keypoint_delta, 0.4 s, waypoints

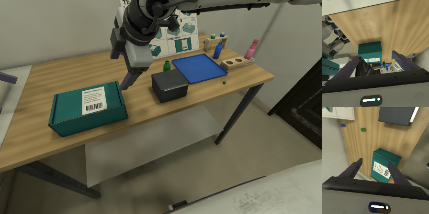R -131 241 362, -49 80 36, 30 54 -79, 98. L -447 259 279, 65 72 26, -37 0 93, 128. Base. Head -17 49. Camera 402, 0 75 66, 100 0 0

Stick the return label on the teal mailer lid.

R538492499493487524512516475 L500500500500500500500500500 B500500500
